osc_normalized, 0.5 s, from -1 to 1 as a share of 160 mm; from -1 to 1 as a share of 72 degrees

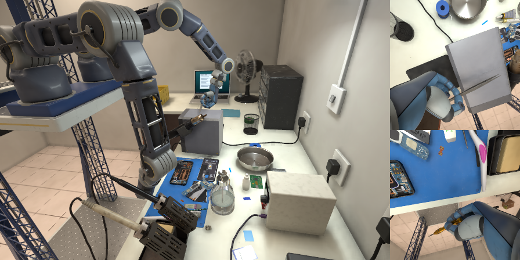R 506 -173 60, -61 71 -36, -10 -51 -85, 0, tips 20 36 102, 20 49 106, 4 41 103, -9 32 50. L 646 238 207, -80 -44 -41, -37 -18 91, 0, tips 15 -30 91, 17 -42 91, 5 -37 57, -9 -35 51. Camera 813 -630 516, -21 87 -45, 98 20 -6

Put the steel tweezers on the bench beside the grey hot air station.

[0.000, 0.000, 0.000, 0.000, 0.000, 0.000, 1.00, 0.000, 0.000, 0.000, 0.000, 0.000, 0.000, 0.000, 0.000, 0.000, 0.000, 0.000, 0.000, 0.121, -0.008, 0.019, 0.000, -0.261, -0.003, 0.99, 0.000, 0.000, 0.000, 0.000, 0.000, 0.000, 0.000, 0.000, 0.000, 0.000, 0.000, 0.000]
